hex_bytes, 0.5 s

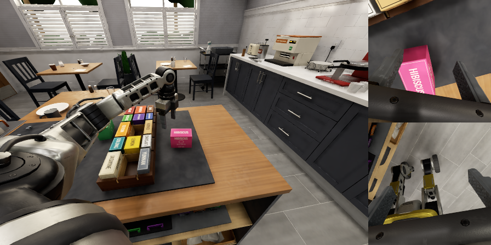R 291 204 13, 0 100 0, 81 0 -58, 110. L -71 351 504, -1 100 0, 41 0 91, 76. Base. Head 35 35. Camera 470, 0 58 81, 100 0 0

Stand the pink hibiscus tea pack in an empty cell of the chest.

8008008008008008000004E67D28177F37FD3E44F5800800800800800
